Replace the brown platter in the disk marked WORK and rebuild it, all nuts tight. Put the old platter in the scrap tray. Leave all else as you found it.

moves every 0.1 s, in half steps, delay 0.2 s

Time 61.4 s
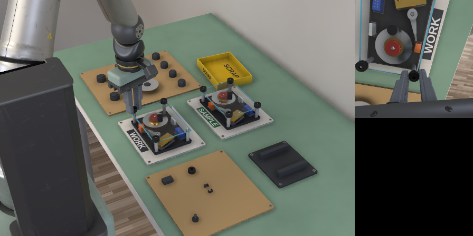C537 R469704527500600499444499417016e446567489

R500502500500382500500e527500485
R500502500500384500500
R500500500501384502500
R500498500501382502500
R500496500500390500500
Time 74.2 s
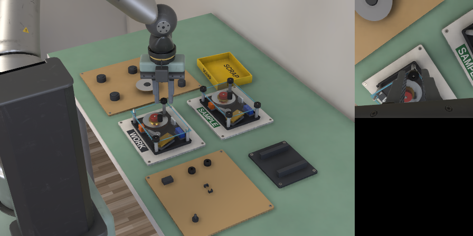C537 R488704537500600500597500474025e418592519

R500500500499610498500e468538519
R500500500499568498500
R500500500500524500500
hold
hold
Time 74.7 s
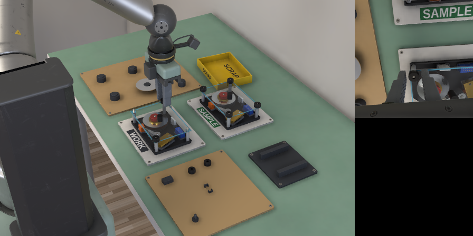C537 R488704537501600500543500410025e412599522

R500500500500488500487
R500500500500472500500
R500500500500438500500
R500500500500402500500
R500500500500386500500e526468483
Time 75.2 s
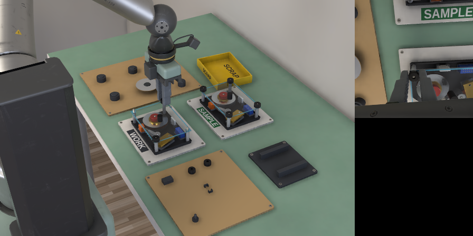C537 R488704537500600500557500418017e414596521

R499500498500382500500
R501500497500382500500
R501500497498382501500
R502500499498382501500
R502500499501382502500
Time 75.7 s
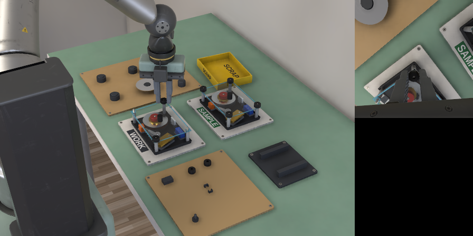C537 R488704537501600500599499511017e423587515

R502500499501382502500
R502500499500382500500
R502500499500384500500
R502500499500384500500e533484478
R502500499500382500500
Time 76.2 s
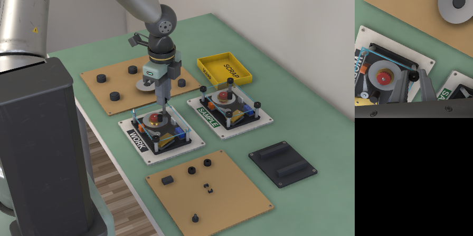C537 R488704537500600500532500595017e434579508

R502500499500382500500
R502500499500382500500
R502500499500382500500
R502500499500382500500
R502500499500384500500
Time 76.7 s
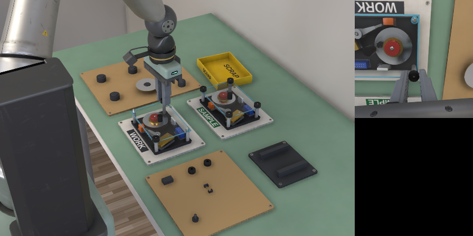C537 R488704537500600500429500570017e444575502

R502500499500384500500
R502500499500382500500
R502500499500382500500
R500500500498382501500
R500500500498382501500
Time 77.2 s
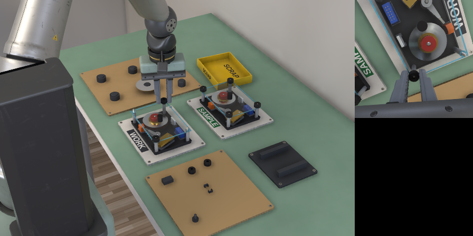C537 R488704537500600500406500467017e454573495

R500500500500384500500
R500500500501384502500
R500500500501382502500
R500500500500382500500
R500500500500384500500e530504482
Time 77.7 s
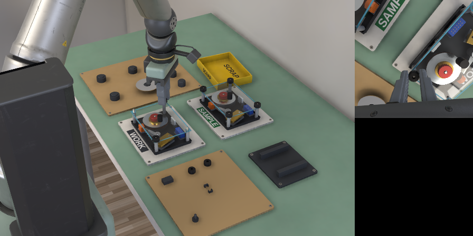C537 R488704537500600500489500401017e464573489

R500500500500384500500
R500500500500390500500
R502500499500432500500
R502500499500478500500
hold
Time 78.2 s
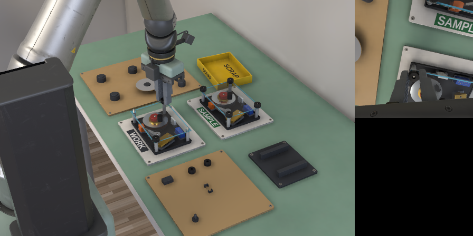C537 R488704537501600500581500441017e471574484

hold
R502500499500510500510
R502500499500526500508
R500500500500564500500
R498500501500600500500
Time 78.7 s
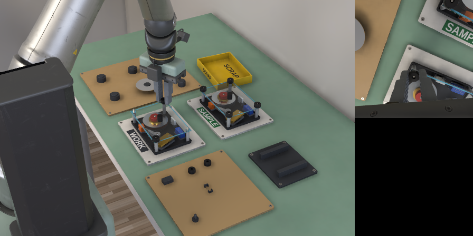C537 R488704537501600500580500440027e471574484

R498500501500616500500
R500500500500618500500
R500500500500618500500
R500500500500618500500
R500500500500618500500
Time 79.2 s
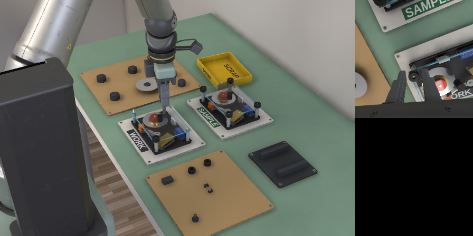C537 R488704537500600500496500400025e462573490

R500500500500616500500
R500500500500616500500
R499500498498618501500
R500500500498618501500
R500500500499616498500
